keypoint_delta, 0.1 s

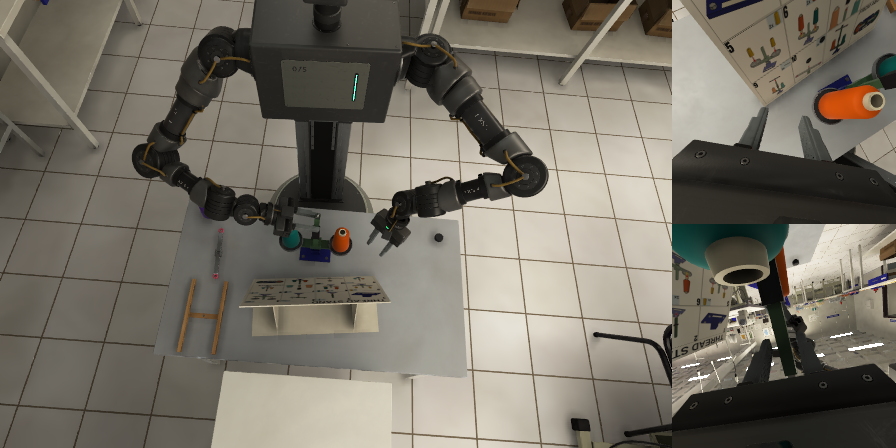R -6 1128 492, 97 24 -7, 7 0 100, 34. L 188 1204 446, -33 89 -32, -70 0 71, 44. Base. Camera 1388, 4 92 40, 100 -5 0

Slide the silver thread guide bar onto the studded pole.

R499500500500500500500500500 L502501501495500503505500496 B500500500
